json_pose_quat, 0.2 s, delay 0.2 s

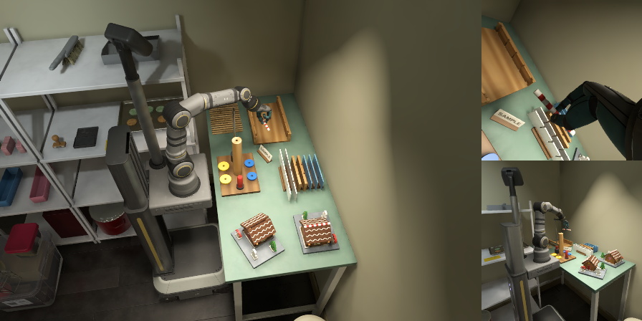R 470 167 1115, 4 -13 -99, 98 18 2, 0, tips 13 30 104, 14 48 105, 6 37 55. Base. Camera 176 -985 2243, 10 64 -77, 99 -17 -1
{"arm": {"position": [0.470, 0.167, 1.115], "rotation": [0.056, 0.639, 0.766, -0.036], "gripper": 0.000, "thumb": [0.013, 0.030, 0.104], "index": [0.014, 0.048, 0.105], "middle": [0.006, 0.037, 0.055]}, "base": [0.000, 0.000, 0.000]}

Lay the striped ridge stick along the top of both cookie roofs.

{"arm": {"position": [0.463, 0.038, 1.111], "rotation": [0.074, 0.797, 0.597, -0.050], "thumb": [0.014, 0.035, 0.103], "index": [0.014, 0.042, 0.103]}}
